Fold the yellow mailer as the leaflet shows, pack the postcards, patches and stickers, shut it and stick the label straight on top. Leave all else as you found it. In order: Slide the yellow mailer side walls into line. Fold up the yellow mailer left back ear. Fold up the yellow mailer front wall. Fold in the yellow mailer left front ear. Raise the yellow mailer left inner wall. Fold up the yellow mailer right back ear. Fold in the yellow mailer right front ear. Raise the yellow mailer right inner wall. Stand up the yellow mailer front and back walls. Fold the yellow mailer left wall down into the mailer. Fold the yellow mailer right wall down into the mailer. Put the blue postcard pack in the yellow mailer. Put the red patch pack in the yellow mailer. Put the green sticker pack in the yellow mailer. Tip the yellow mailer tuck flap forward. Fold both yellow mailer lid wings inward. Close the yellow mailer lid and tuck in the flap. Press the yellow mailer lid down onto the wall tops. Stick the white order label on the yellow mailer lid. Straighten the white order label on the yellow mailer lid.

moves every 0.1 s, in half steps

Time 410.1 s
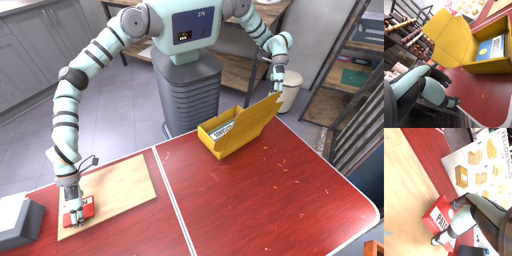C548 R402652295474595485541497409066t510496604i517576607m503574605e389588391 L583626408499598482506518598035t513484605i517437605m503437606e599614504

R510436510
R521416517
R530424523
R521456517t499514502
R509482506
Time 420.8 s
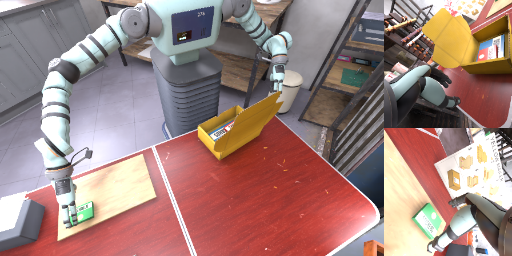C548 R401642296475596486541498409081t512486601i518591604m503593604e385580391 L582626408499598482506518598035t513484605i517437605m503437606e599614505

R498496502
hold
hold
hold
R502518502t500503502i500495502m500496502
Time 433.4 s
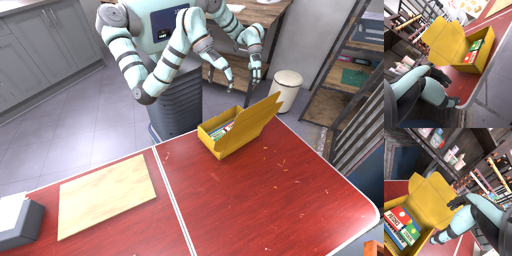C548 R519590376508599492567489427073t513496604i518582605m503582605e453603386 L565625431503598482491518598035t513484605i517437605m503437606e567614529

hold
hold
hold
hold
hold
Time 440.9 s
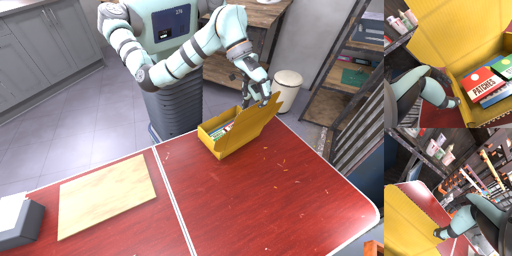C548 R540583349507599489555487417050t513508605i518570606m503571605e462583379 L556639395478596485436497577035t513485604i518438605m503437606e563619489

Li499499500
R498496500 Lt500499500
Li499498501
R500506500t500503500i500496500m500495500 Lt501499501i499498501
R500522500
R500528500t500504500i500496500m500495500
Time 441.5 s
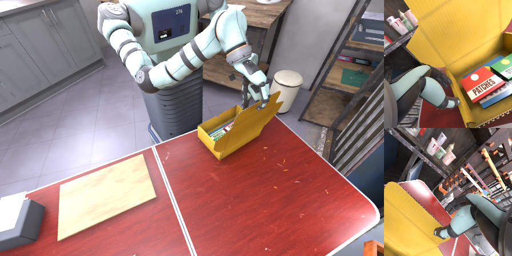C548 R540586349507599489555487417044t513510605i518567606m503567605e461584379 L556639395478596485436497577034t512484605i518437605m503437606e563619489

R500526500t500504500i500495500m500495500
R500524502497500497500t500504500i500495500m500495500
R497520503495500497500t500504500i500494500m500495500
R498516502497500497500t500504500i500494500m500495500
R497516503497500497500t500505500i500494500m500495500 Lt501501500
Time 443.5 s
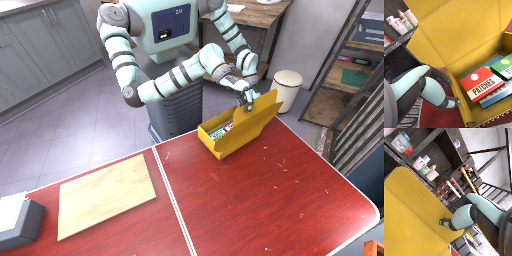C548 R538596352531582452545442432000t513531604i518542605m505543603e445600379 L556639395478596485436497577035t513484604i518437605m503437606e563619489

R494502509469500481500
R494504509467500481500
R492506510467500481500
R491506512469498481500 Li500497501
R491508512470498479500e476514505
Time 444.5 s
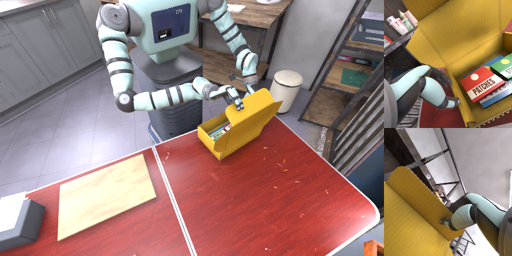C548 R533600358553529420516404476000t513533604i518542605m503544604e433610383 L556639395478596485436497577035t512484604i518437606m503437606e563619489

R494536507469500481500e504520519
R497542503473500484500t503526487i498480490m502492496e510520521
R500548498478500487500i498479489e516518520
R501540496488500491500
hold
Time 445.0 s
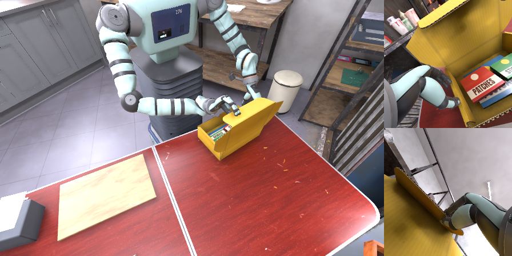C548 R533608359556505417503400496000t513533604i518544606m505544604e435614388 L556639395478597485436497577035t512485604i518437606m503437606e563619489

Lt501500500
Li499497500
hold
R503508497 L500500498500500500500
hold
hold
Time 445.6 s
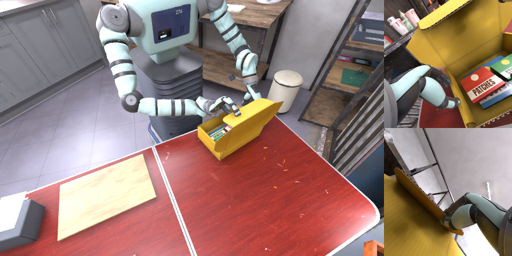C548 R533608359556505417502400496000t513533604i518544606m505545604e435614388 L556639395478596485436498577036t512485604i517435605m503437606e563620489

R500506500 Li501500500
L500498500
hold
Li500501500
L500498502i500501500
hold
R500506500t501513495i499489496m499495498 Lt500503500i500497500m500496499
R500504502505500505500t500501500i500499500m500499500 Li500497500
R500502502509500506500t500499500i500501500m500501500 Lm500497500
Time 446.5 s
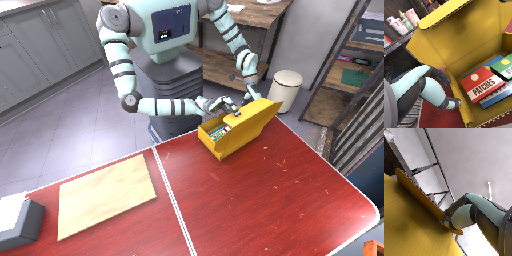C548 R533609359556507417504400494001t513532604i518546606m505546605e435614388 L556639395478596485436497577040t513487604i518434605m503434605e563620489

R498498502509502506500t500498500i500501500m501501500
R498490502513502507500t500498499i500502499m501502499
R495480505524502513500t500497499i500502499m500502499
R488466516529500518500t500492500i500512499m500509500 L503490505502500500500
R482456529525498518500t500487501i500519498m499514501 L512474511504500501500
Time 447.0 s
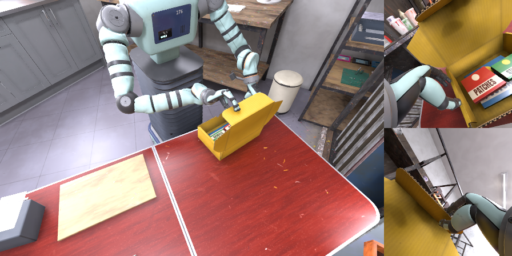C548 R531604362553528420516404476012t513527604i517551607m506552605e431614387 L557637395478597486436496577041t513487604i518433605m503434606e564619489

R478450534523500515500t500488501i500521495m499513501e489496496 L517464516
R478448534524502513500i500513497m498508500e498498498 L516460514
R484460527516500510500i500502500e502502500 L512468511
R491482512507500506500t500498500i500496502m499501500 L505484505
hold
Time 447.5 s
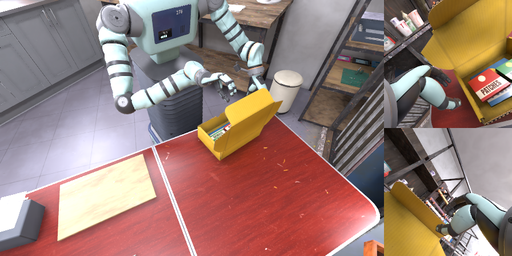C548 R527596368550545426525411463034t513517605i517564605m504563605e430614387 L560630398478597487436496577041t513487604i518433605m503434606e567617489

R498498500
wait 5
L500498502
hold
hold
hold
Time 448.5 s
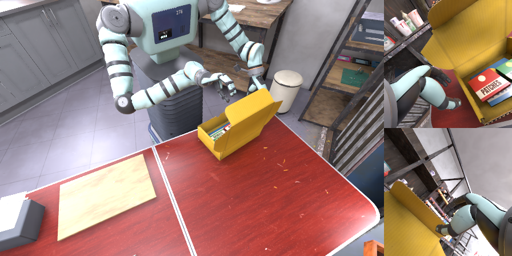C548 R527596368550545425525410463034t513516605i517563605m504563605e430614387 L560631398478597487436496577041t513487604i518433605m503434606e567617489

R470504496514498491500 L509494506491496506500t500494500i500505500m500505500
R443512490526494483500 L518490510483492513500
R433514490531494480500e425508508 L520486512481490514500i500505500m500506500
R433514488531494480500 L520488512481490514500t500496500i500505500m500505500
R435516486531494480500 L520490512478488516500i500502500m500501500
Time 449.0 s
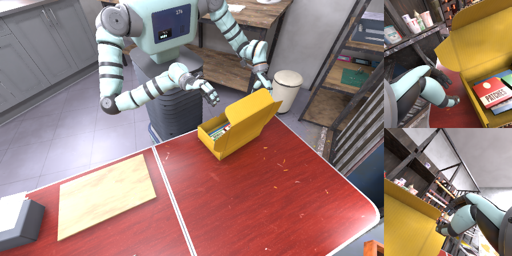C548 R512600365561554441515420442034t513516605i517563605m504563605e414616388 L565628400469590470430500572028t513481605i518440605m503441606e567619497

R435516486531494480500 L520490510478488516500t501488497i500508498m500504498
R437516487530494482500e424488512 L521490509481490514500t499500500i500501500m500501500
R442516484530494482500e427480509 L521490507481490514500t500491498i500507499m500505499
R452518477531496480500e435478509 L522490503478488516500t499504501i500499501m500500501
R461518473531496480500e445478507 L523490499479488514500
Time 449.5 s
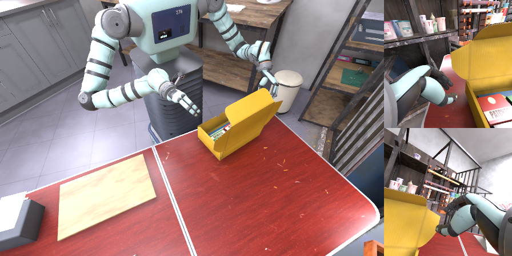C548 R498606360573556462506439421034t513516605i517563605m504563605e393612391 L571626401461577449423503563019t513475604i518445605m503444605e563622506

R474520468532494482500 L524490495481490514500
R486520460532494482500 L525490489480490516500
R498520453531494480500 L526492485478488516500i500499500
R507522448531494480500 L527492481479488514500
R512522445531494480500 L527490477481488514500
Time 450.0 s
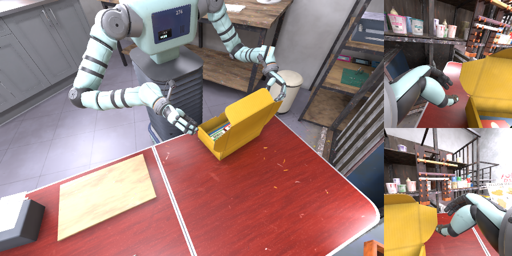C548 R497612348585551485503466406034t513516605i517563605m504563605e387608390 L578623396458559432416503555024t512479604i518443605m503443605e559625507

R516524444530494482500e516482475 L528490473481488514500
R518524445530494482500 L528492473479488514500
R518524445530494482500 L526492473478490516500
R518524445530494482500 L528492475478490516500
R517520448528494482500 L525492477481488514500
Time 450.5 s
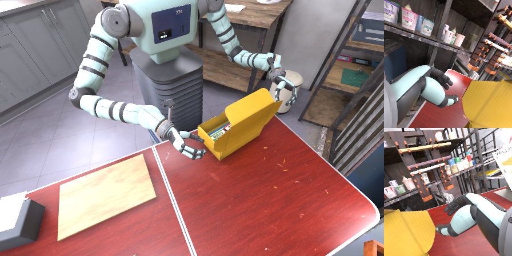C548 R503619333593537504506495400034t513516605i517563605m504563605e392604384 L586621388458538418411501546024t512479604i518442605m503443605e556626501

R509510469519496490500 L513494486488492508500
R502502490 L503496497
hold
hold
hold
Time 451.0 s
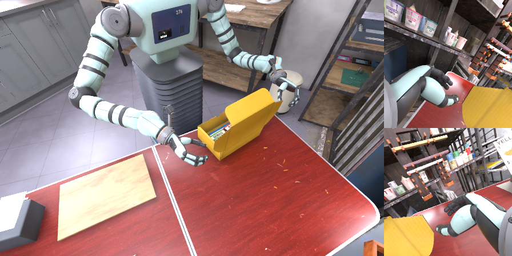C548 R504620330594534507507500400034t513516605i517563605m504563605e394601381 L587620387459534415410500544024t512479604i518442605m503443605e555627499

hold
R512498509 L489496494
R523496517 L476496487
R524496520 L473496484
R525496518 L473496484
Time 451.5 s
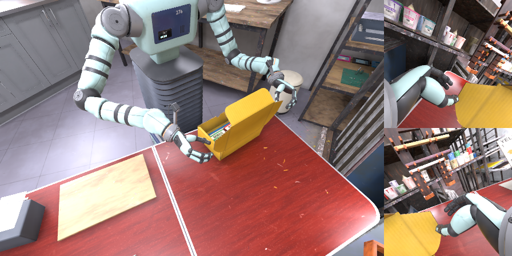C548 R509620333594534506507500400034t513516605i517563605m504563605e397604382 L583620383459534415410501544024t512479604i518442605m503443605e552628496

R527496518 L473498484
R526496520e523512499 L473498484
R526496520e523510499 L473496484
R525496518e522510501 L474496486
R514496511e516506501 L483496492
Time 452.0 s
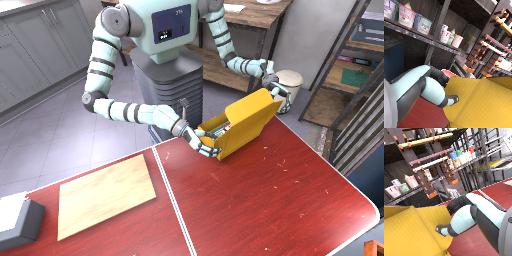C548 R515620337594534506507500400034t513516605i517563605m504563605e403607383 L577620379459535415410501544024t512479604i518442605m503443605e547629492

Re506502499
L500498502
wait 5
L502496502
hold
L500496502
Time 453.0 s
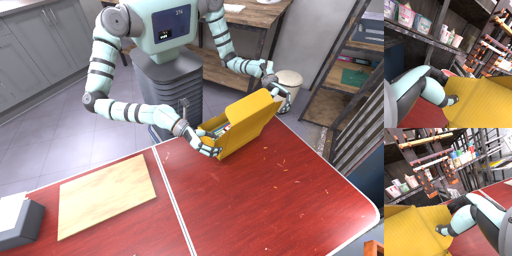C548 R516620338594534507507500400034t513516605i517563605m504563605e403608383 L576620378459535415410500544024t512479604i518442605m503443605e547630491

hold
Rt500505500i500495500m500495500 Lt500495500i500505500m500505500
hold
Rt500505500i500495500m500495500 Li500505500m500506500
Rt500504500i500495500m500495500 Lt500496500i500505500m500506500
Rt500504500i500495500m500495500 Lt500496500i500505500m500506500
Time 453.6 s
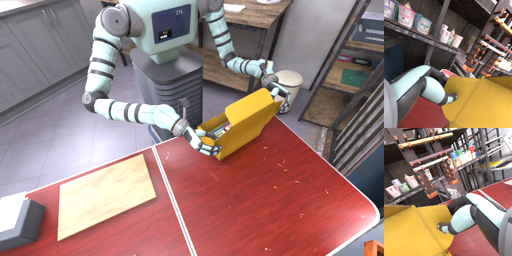C548 R515620338594534507507500400021t513522605i517556605m504556605e403608383 L576620378459535415410500544011t512473604i518449606m503450606e547630491

Rt500504500i500495500m500495500 Lt500496500i500506500m500506500
Rt500504500i500495500m500495500 Lt500496500i500506500m500506500
Rt499505500i500495500m500495500 Lt500496500i500506500m500506500
Rt499505500i500495500m500495500 Lt500499500m500502499
Rt500505500i500494500m500495500 Lt501493498i500505498m500502498
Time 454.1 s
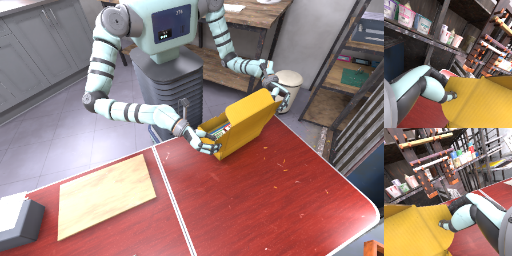C548 R516620338594534507507500400007t512529605i517549606m504548605e403608383 L576620378459534415410500544004t512472605i518455606m503456606e547630491

Rt500505500i500494500m500495500 Lt502486495i499508496m500503498
Rt500505500i500494500m500495500 Lt502481492i499510494m500504497
Rt500503499i500497499m500499499 Li499508496
Rt501511496i500493497m500498498 Lt502483493i499509496m501506497
R502498502t502518493i499490495m500497498 Lt502484494m501507497
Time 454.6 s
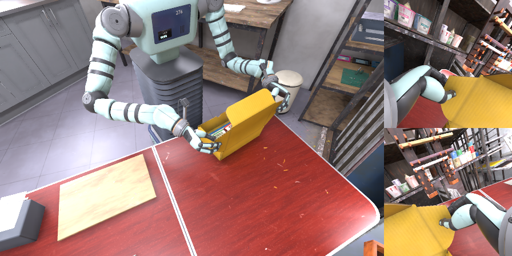C548 R515620338594534507507500400002t513530605i518544605m504545605e403608383 L576620378459535416410500544000t512468604i518457605m503456605e547630491

Rt502519492i499490495m500496497
Ri499490496m500494498
hold
Le523492507
Rm501495497 Le559478523
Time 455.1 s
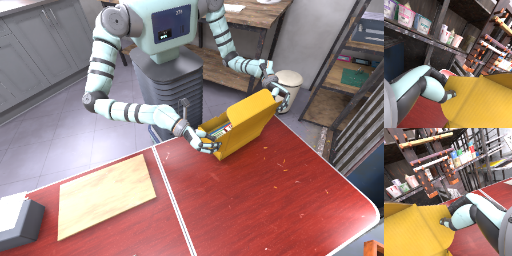C548 R516620338594534507507500400000t513532604i518543605m503544605e403608383 L576620378459535416410500544000t512468604i517457605m503456605e549629492

Le578464527
Le581456523
Le578450519
Le571446511
Le564444506
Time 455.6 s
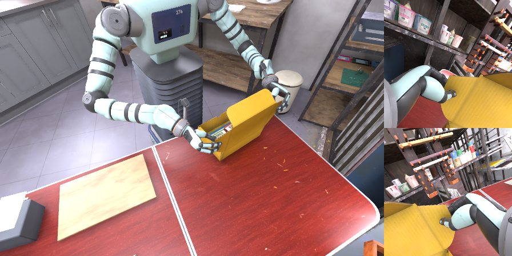C548 R516620338594534507507500400000t513532604i518543605m504544605e403607383 L576620378459534415410501543000t512468604i517457605m503456605e568617499

L499498504e553448501
R497498503500504500500 L499500504e529472500
R496500507500508500500 L494502507502496500500
R494500517500516502500 L486500516504484499500
R490498528499524506500 L479498522505474497500
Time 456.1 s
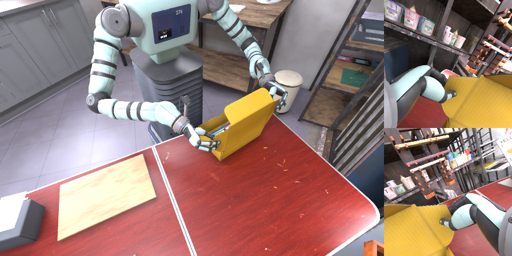C548 R514620340593536499499500400000t513533604i518543605m504545605e404611386 L574620380466536413407500536000t513468604i517457604m503456605e573614500

R491498533501530506500e523548544 L473498523505470497500e441550498
R497496534501532506500 L469498520506470499500
R500496537501530506500 L468498516506470499500
R504498538501530504500t502515494i499490495m500492496 L465498513506468499500m501510495
R509498537501532504500 L461498508506468499500
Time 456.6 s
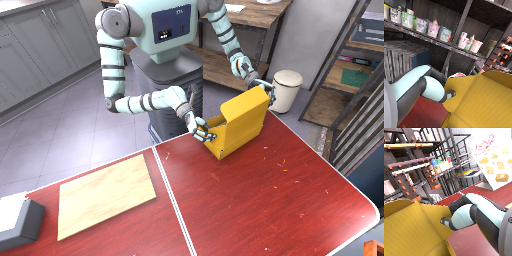C548 R513620348587541473470500404000t513534603i519544605m504546605e412624399 L568621385493541409400501508000t512467604i517457605m503455606e555626498

R512498537503532505500e568534553 L460500504506468501500
R517498536503532505500e573526550 L461500500506468501500
R520500533503532505500e577520551 L462500498506468499500t501485494m500507497
R522500531503532505500i498488495m500495498e579514550 L462502494506468501500
R523500527503528505500 L467502493506472501500
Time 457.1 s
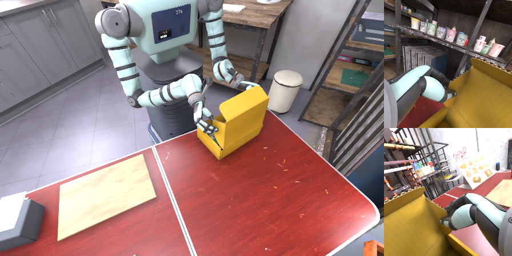C548 R516621355573546450443500418000t515533604i520544605m504543604e430631414 L560621385520546413402500478000t514468604i517456605m503458605e534632486

R515500517501516504500 L477502495504484501500
R508498510m500497499
L492500498t499485494
hold
hold
R499504514 L488508508
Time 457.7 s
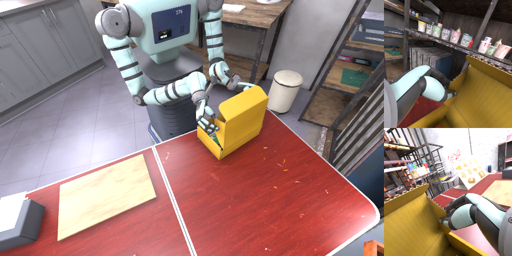C548 R517621356570547446439500421000t516533604i522545606m504543604e435631418 L559621384524546415404501473000t514467604i517455605m503457605e529632483

R493512523i495486494 L482514519t498485494
R492516527 L481520522e499508522
R493520525 L482524519
R495524522 L484526515
R496526520 L484528515
